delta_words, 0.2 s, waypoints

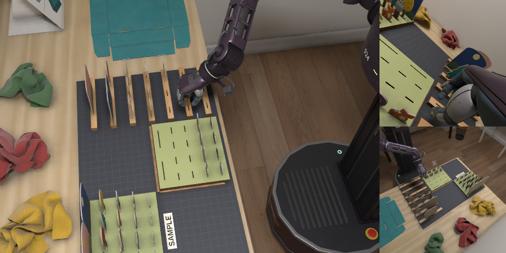R -2 1097 816, -5 100 0, -99 -5 -12, 7, tips 13 25 105, 13 53 105, 6 37 62, -8 34 55, -18 33 50. Base. Camera 1206, 0 83 56, 100 0 0

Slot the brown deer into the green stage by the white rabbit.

R left 44 up 9 away 36 ccw 1 tipleft 1 open 1t500499500i500500501m500500499r500500500l500500500 B500500500
